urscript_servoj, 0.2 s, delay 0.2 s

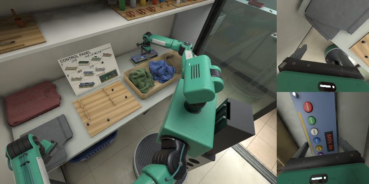R joints 81 78 -85 70 -91 86 -65, 541 -704 893, 0 0 -100, 84 -54 0, 104. L joints 117 64 -113 95 101 -90 28, 584 442 1021, 1 0 -100, 0 -100 0, 110. Torso joints 583. Base. Camera 180 417 1752, 20 -59 -78, -91 -40 6
servoj([1.4216, 1.3553, -1.4840, 1.2298, -1.5834, 1.5025, -1.1271]) # right
rq_move(13) # right
servoj([2.0385, 1.1202, -1.9655, 1.6555, 1.7660, -1.5756, 0.4969]) # left
rq_move(0) # left
set_torso([0.583])
set_base([0.000, 0.000, 0.0000])

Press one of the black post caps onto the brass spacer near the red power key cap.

servoj([1.4482, 1.3595, -1.4673, 1.2382, -1.5915, 1.5460, -1.1229]) # right
servoj([2.0390, 1.1211, -1.9654, 1.6564, 1.7659, -1.5758, 0.4970]) # left
